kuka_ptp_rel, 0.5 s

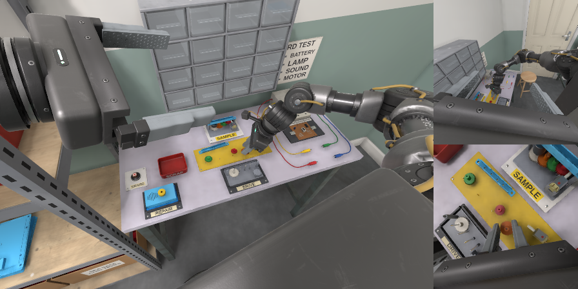R joints 49 62 -68 103 -55 -12 -113, 493 -355 29, 27 33 -91, 78 -63 0, 26. L joints 103 20 -57 140 -53 -16 -59, 321 -92 525, 11 -95 -30, -96 -3 -27, 110. Torso joints 725. Camera 117 -35 660, 55 -29 -78, -46 -89 0

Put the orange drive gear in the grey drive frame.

R: PTP_REL {A1 -0.15, A2 -0.12, A3 0.00, A4 -0.25, A5 0.14, A6 -0.10, A7 0.23}
R: GRIP(0.0)
